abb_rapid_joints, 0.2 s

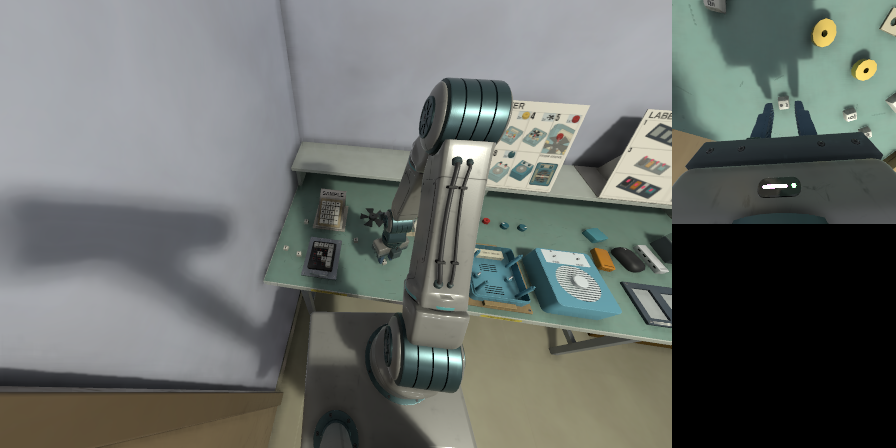R joints 6 36 2 137 -10 8 -16, 392 -26 34, -1 0 -100, 35 -94 0, 30. Torso joints 563. Base. Camera -2 151 766, 60 1 -80, 1 -100 0
MoveAbsJ [5.9,35.9,1.7,137.0,-9.7,7.6,-15.6], vmax, fine, tool0;
g_MoveTo 30.0;
Set_torso [563.5];
Set_base [0.0,0.0,0.0];

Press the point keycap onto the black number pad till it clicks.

MoveAbsJ [5.4,38.5,0.9,136.5,-9.7,5.1,-15.3], vmax, fine, tool0;
Set_base [0.1,0.0,0.0];
